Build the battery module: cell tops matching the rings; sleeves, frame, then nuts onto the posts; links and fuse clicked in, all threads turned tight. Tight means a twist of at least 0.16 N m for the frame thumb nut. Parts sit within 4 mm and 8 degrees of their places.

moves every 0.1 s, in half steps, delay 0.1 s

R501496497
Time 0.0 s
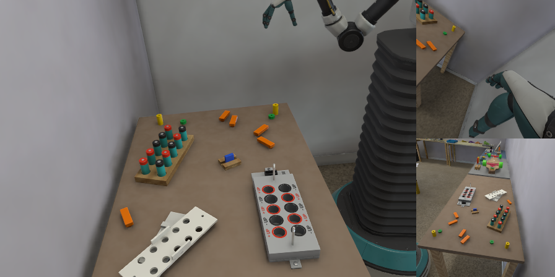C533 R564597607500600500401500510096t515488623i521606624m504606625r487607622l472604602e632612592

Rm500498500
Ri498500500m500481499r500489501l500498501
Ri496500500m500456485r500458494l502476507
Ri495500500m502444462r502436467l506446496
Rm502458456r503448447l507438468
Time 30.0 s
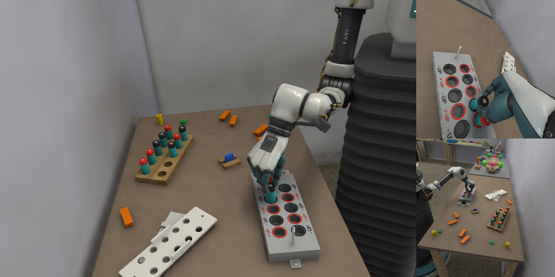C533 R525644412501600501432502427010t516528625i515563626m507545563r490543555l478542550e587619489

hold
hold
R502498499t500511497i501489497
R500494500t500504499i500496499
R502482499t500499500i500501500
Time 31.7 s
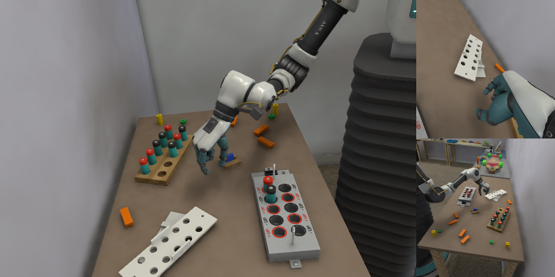C533 R486638430501600501416501446020t515522625i515571626m506543574r490541564l478539558e553607506

R396492548499520503500r500500502
R396494548499520503500
R396494550500522500500
R396494550501522502500
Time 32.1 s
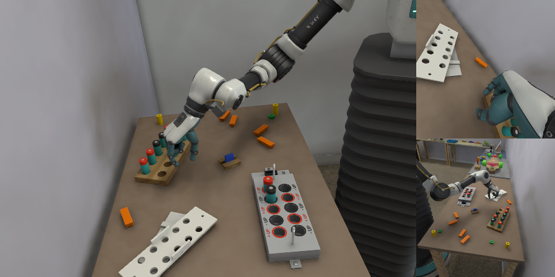C533 R465637440500600500409500458020t515522625i515571626m506543574r490541566l479539559e543599508

R396494550501520502500
R399498547499518503500
R407502544499518503500
R433508532501514502500
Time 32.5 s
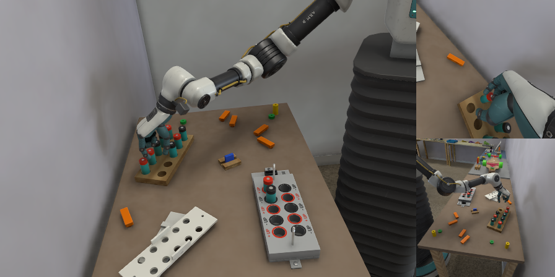C533 R444637450501600500404501471020t515522625i515571626m506543574r490541566l479539559e535592501

R462512518501508502500
R487508506
hold
R504496501
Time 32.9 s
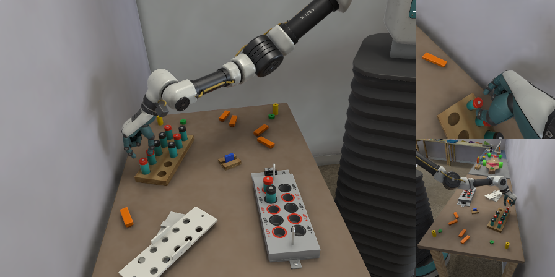C533 R434640455500600500402500478020t515522625i515571626m506543574r490541566l479539559e532587493

hold
hold
R504510501
R504524501502500499500
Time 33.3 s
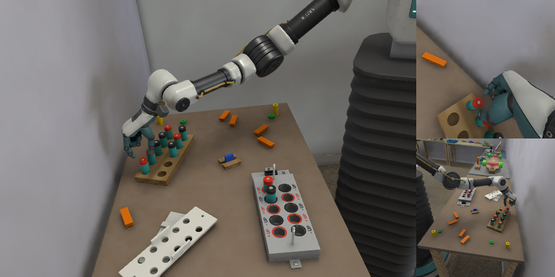C533 R434640455500600500403500478020t515522625i515571626m506543574r490541566l479539559e532587493

R504532501
R504528499
R504516501
R504504501
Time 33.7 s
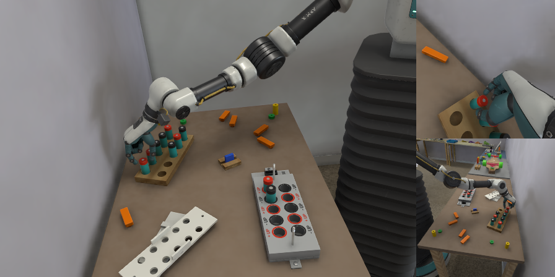C533 R434646455500600501403501478020t515522625i515571626m506543574r490541566l479539559e533587490

hold
Rt500506500i500494500
R504496501
Rt500506500i500494500
Rt500506500i500493500
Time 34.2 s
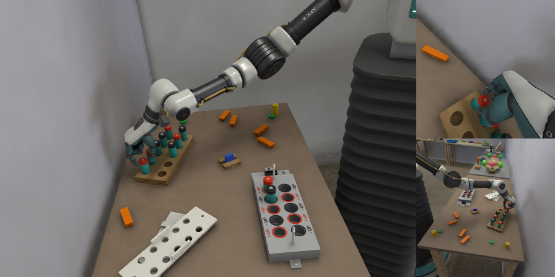C533 R434647455500600501403500478014t515526625i515568626m506543574r490541566l479539559e533587489

R504496501i500493500
Rt500504499i500495499
Rt501510497i502491497m500500498r500500498l500500498
Rt501515495i502486495m500500497r500500497
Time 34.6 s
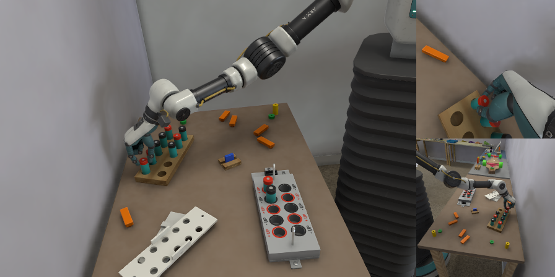C533 R434647454500600501403500478011t515528625i515564626m506543574r490541566l479539559e533587489

Ri502486495l501500497
Rt501516495i502484495m500500497r500500497
Rm500500497r500500497l501501498
Rm500500497l501500498
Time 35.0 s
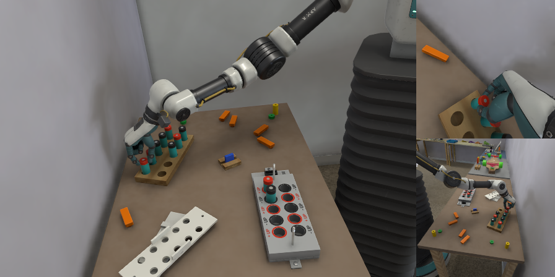C533 R434647454500600501403500478009t515529624i515564626m506543571r490540562l479539556e533587489

Rm500500497r500500497l500500498
hold
Rm500500497r500501497l500500498
hold
R505494503m500500497r500501498l500501498
hold
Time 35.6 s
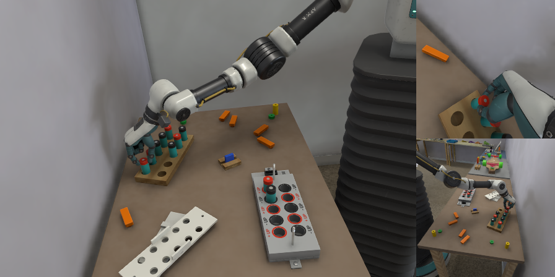C533 R434647454500600501403500478009t515529624i515564626m506544566r490541558l479540553e533587489

hold
Rm500501498r500501499l500501499
hold
hold
R505480503
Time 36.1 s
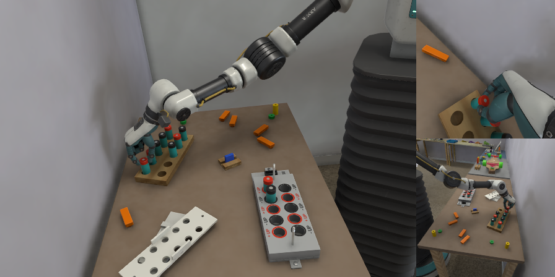C533 R434647455500600501403500478010t515529624i515564626m507544563r490542556l478541551e533587489

R505464503
R510440499
R520426491500496500500
R543420478500492500500
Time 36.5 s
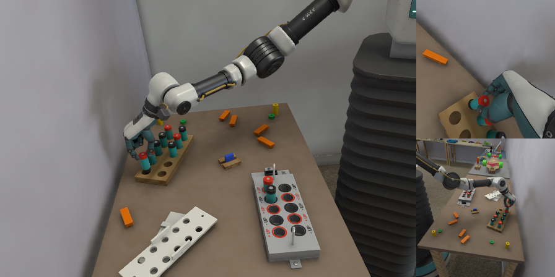C533 R435640454500600501403500478010t515529624i515564626m507545563r490542556l478541551e533588493

R571430465500488500500
R590450454500484500500
R599468448500482500500
R602482444499482498500
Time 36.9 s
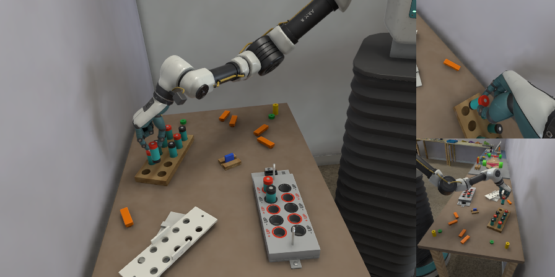C533 R448628447499600501405499469010t515529624i515564626m507545563r490542556l478541551e534591503

R602488444499482498500
R604488444499480498500
R602490444499480498500
R604490444499482498500
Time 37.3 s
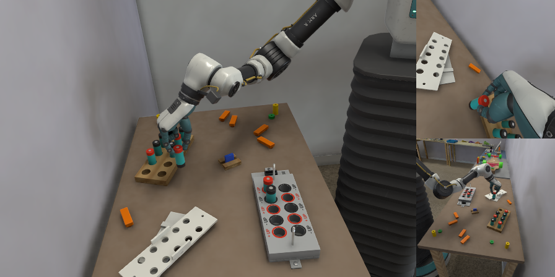C533 R468626436499600501410500457010t515529624i515564626m507545563r490542556l478541551e540597507

R602490444499482498500
R601488442500482500500
R601488442500482500500
R601488442500482500500
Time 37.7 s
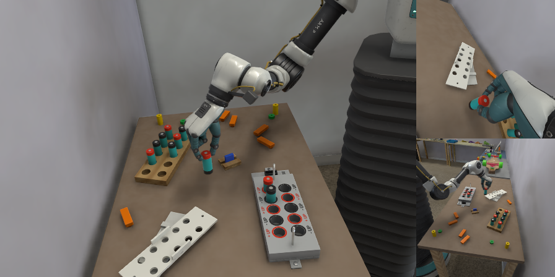C533 R487625425499600500415500447010t515529624i515564626m507545563r490542556l478541551e550605501

R602488444499482498500
R600490445499482498500
R602494444500480500500
R601506447500480500500
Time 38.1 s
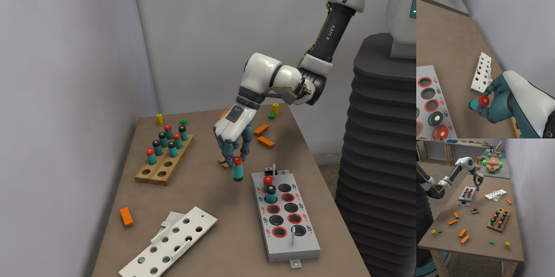C533 R507623414500600500423500437010t515529624i515564626m507545563r490542556l478541551e564613488

R595522449500482500500
R573548460500488500500
R552568473500492500500
R528564489
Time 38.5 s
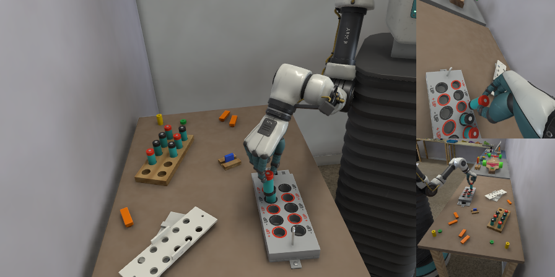C533 R523630404499600500430500429010t515529624i515564626m507545563r490542556l478541551e583616477

R511546496499498498500
R502520499
hold
R502496499
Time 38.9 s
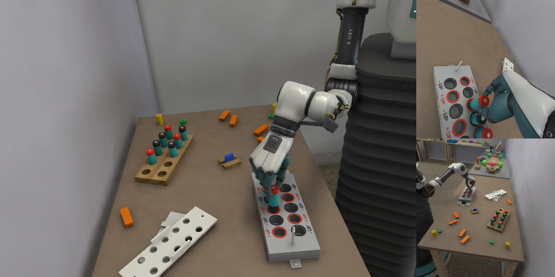C533 R525638403500600500431500428010t515529624i515564626m507545563r490542556l478541551e588618479

hold
hold
R503496501
hold
R501498502
R500498500
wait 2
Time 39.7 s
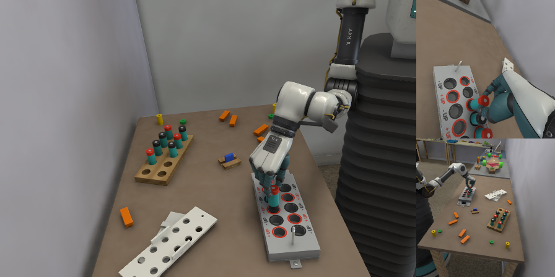C533 R525639403500600500431500428010t515529624i515564626m507545563r490542556l478541551e588618479

hold
R504498499499498503500
R503502497
R504508499
R502512499
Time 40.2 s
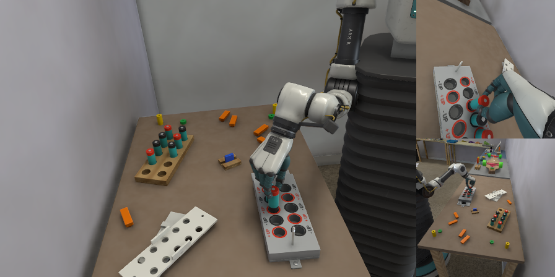C533 R525639403499600499431499427010t515529624i515564626m507545563r490542556l478541551e589618479

R503520501
R503524501
R503526501
R502520499
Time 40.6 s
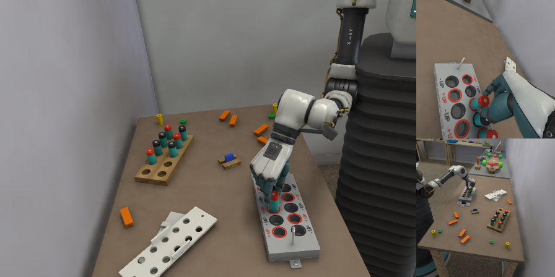C533 R525644403499600500431499427010t515529624i515564626m507545563r490542556l478541551e589618481

R502512499
hold
hold
hold
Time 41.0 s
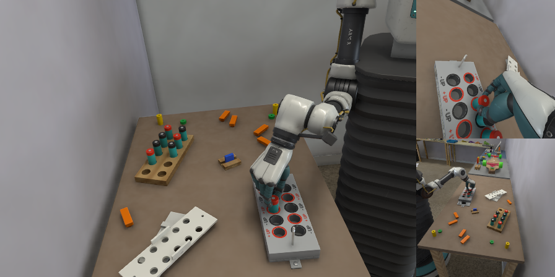C533 R525646403499600499431499427010t515529624i515564626m507545563r490542556l478541551e590618481

Rt500508498i501492498
Rt500501500i500499500
Rt500498500i500502500
Rt500496500i500504500
Rt500493500i500507500m500500502r500499502l500499501
Ri500506500m500499507r500497503l500499504
Rt500497500i500503500m500498508r500499506l500499503
Rm500499507r500499504l501499505
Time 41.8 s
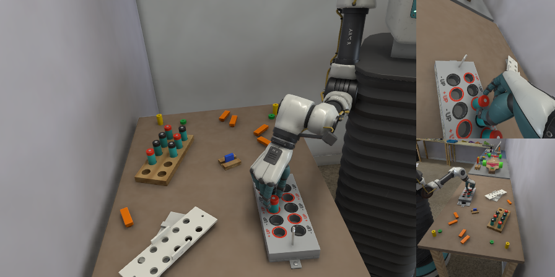C533 R525646403499600499431499427020t515523625i515571626m507544565r490541558l478541552e590618481

Rt500501500m500500505r500500503
Rm500500502r500500502l500500503
R502488499m500500502r500500502l500500502
R502474499m500501502r500500502
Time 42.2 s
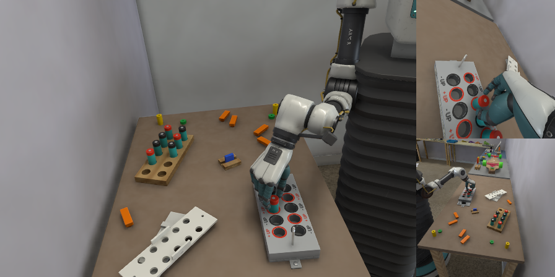C533 R525646403499600500431499427020t515522625i515572626m507543573r490540563l478540557e590618481

R494462508501504502500r500500502
R483460520500510500500r500500502l501500501
R462468539500522500500
R444478556500532500500
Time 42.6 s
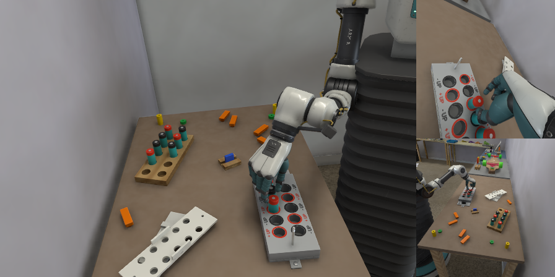C533 R524641405499600500429499429020t515523625i515572626m507544574r490540565l478540559e588618481

R432488570500538500500
R427492574500540500500
R428494576500542500500l500499500
R427494574500544500500
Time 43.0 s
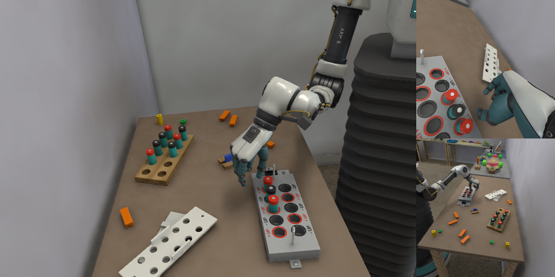C533 R511638417499600499415499448020t515523625i515572626m507544574r490540566l479540559e577618490

R427494574500542500500
R427494574502542499500
R427494574500542500500
R427494574501542502500
